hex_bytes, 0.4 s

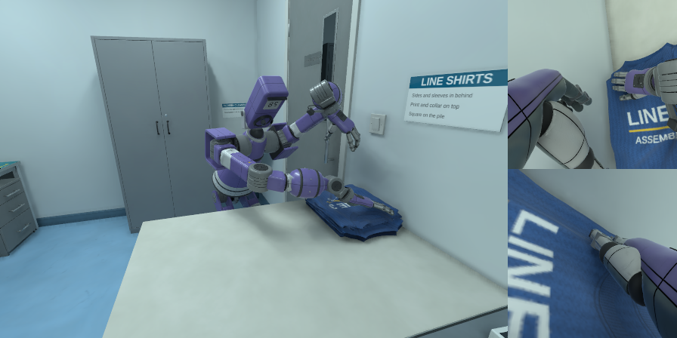R 451 514 897, 24 97 -1, 97 -24 -4, 29, tips 55 104 74, 27 144 97, 4 153 102, -18 145 97. L 345 202 971, 12 86 49, -76 -24 60, 96, tips 15 12 123, 21 -106 124, 4 -106 126, -12 -107 121. Base. Camera 1334, -1 30 95, 100 2 0

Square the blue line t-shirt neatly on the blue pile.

89A7F17AA800800800B1980080080080080080080180F7FE800800800800800800800800800000800800800800800800800800800800800800800800800
